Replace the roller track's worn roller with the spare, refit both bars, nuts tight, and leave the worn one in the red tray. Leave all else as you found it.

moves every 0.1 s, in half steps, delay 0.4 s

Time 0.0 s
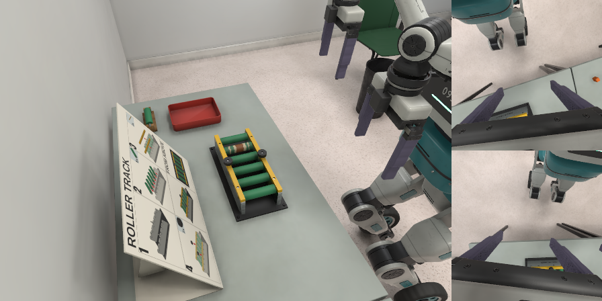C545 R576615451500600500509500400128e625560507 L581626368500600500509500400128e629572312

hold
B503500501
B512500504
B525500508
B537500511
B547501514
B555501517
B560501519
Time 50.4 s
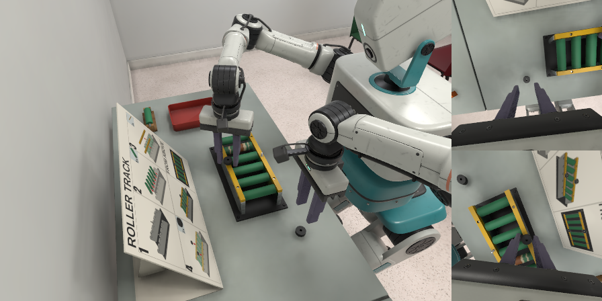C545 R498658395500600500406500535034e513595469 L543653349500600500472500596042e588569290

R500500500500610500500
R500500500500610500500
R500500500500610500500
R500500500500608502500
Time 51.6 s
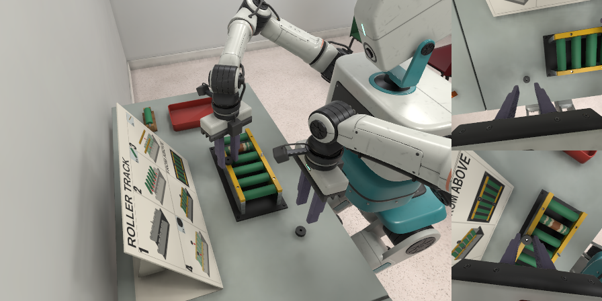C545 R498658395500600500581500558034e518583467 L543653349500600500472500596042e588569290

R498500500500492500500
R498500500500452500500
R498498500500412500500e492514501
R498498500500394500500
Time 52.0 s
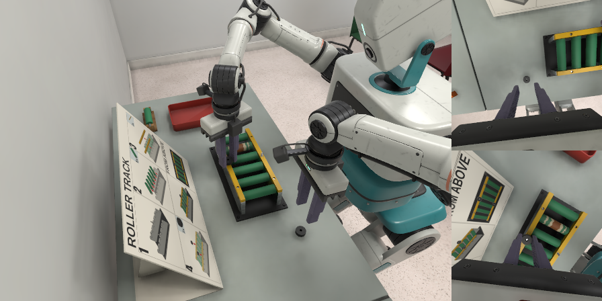C545 R498658395500600500581500558025e518583467 L543653349500600500472500596042e588569290

R498498500500390500500
R498498500500390500500
R498498500500390500500
R498498500500390500500e494514501
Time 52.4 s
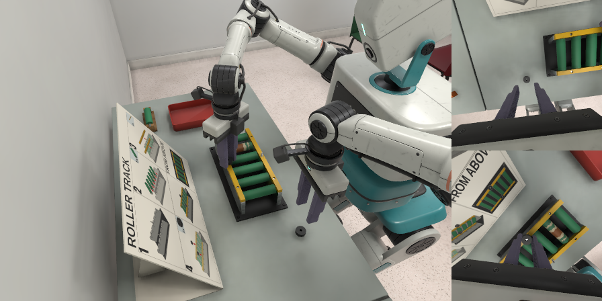C545 R498658395500600500557500582025e517585468 L543653349500600500472500596042e588569290

R498496500500390500500
R498496500500390500500
R498496500500390500500
R498496500500390500500
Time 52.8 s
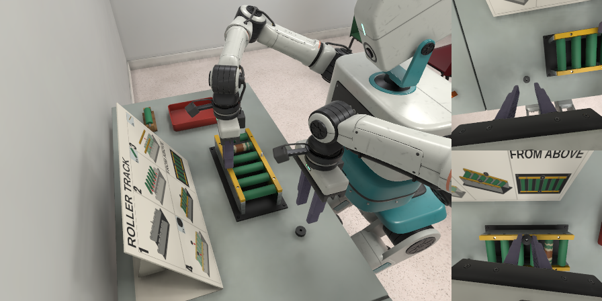C545 R498658395500600500477500597025e514590468 L543653349500600500472500596042e588569290

R498496500500390500500
R498496500500390500500e496510501
R498494500500390500500
R498494500500390500500
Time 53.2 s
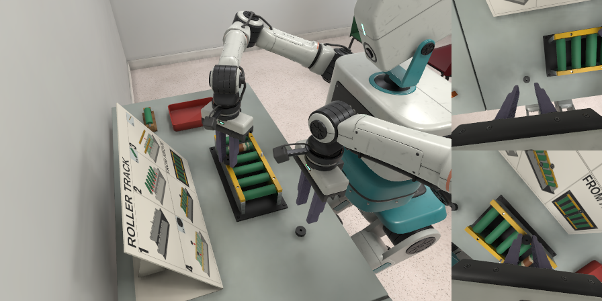C545 R498658395500600500412500548025e513594469 L543653349500600500472500596042e588569290

R498494500500390500500
R498494500500390500500
R498494500500390500500
R498494500500390500500e499504496
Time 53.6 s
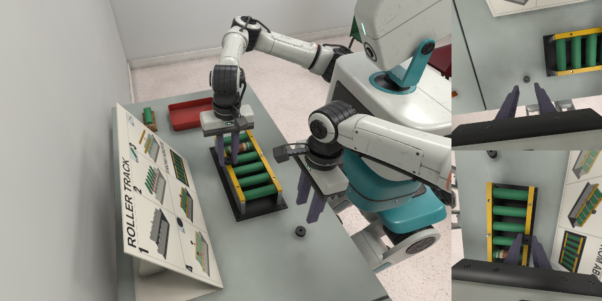C545 R498658395500600500405500468025e512597469 L543653349500600500472500596042e588569290

R498492500500390500500
R498492500500390500500
R498492500500390500500
R498492500500390500500
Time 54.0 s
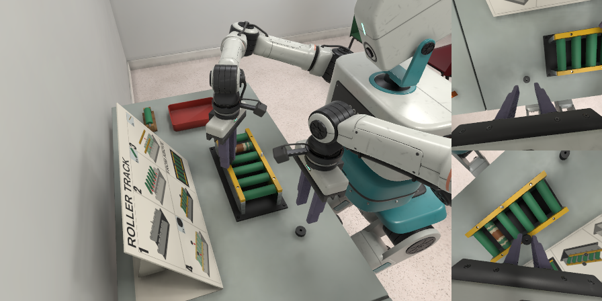C545 R498658395500600500461500408025e511601469 L543653349500600500472500596042e588569290

R500498500500398500500
R500500500500436502500
hold
R500500500500496500500
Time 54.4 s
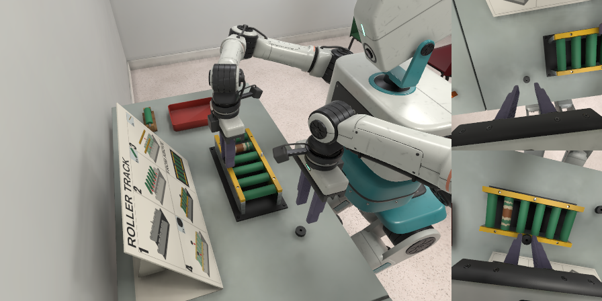C545 R498657395500600499542499409025e510603469 L543652349500600500472500596042e588569290

hold
hold
R500482500
R499464504500502500500 L498498502500502500485
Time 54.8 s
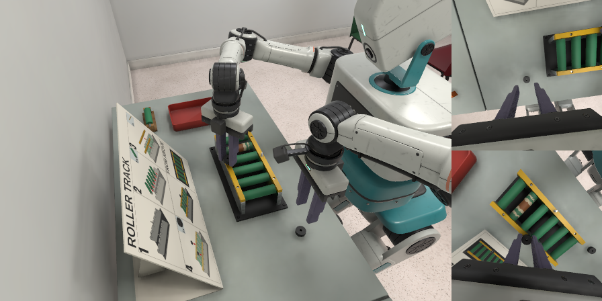C545 R498657395500600500580500440025e510605468 L543653349500600500472500596042e588569290

R490466522500510500500 L495486515500512500500
R480482546502518500500 L488474533500526500500
R465494577500528500500e511496561 L477478561500550500500
R457498599500538500500e519500582 L467490585500572500500
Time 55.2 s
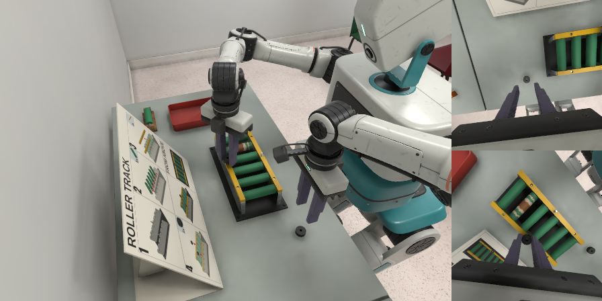C545 R498656395500600500580499440025e510604468 L543653349500600500472500596042e588569290

R453500608500542500500e523506583 L461498601500584500500
R451502611502542500500e526510577 L459500607500588500500
R451510611502542500500 L457500610502590502500
R454526606502540500500 L457502608502590502500
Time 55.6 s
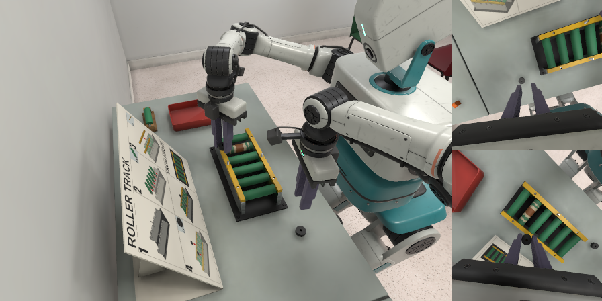C545 R493651405500600500571500430025e512602476 L541649356500600500494500600027e582568295

R463550586502532500500 L458502605502588500500
R473570562500524502500 L461502599502582500500e446528585
R486580533500514502500 L471508576502564502500
R496576511 L481514550503542504500
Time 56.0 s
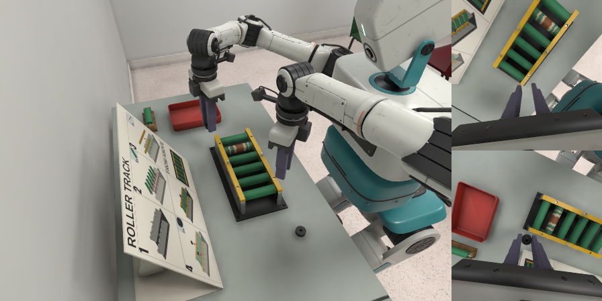C545 R483651429500600499545499411025e517605493 L532648379501600499556500583027e564570312

R498560500 L488522523502522502500
R500540500 L495524507
R500524500 L498516500
R500514500500500500517
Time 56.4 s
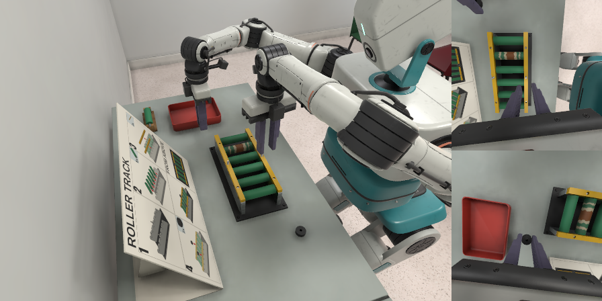C545 R477665444500600499528499404025e521611503 L524649400501600499593499537027e551576330

R500506500
hold
hold
hold
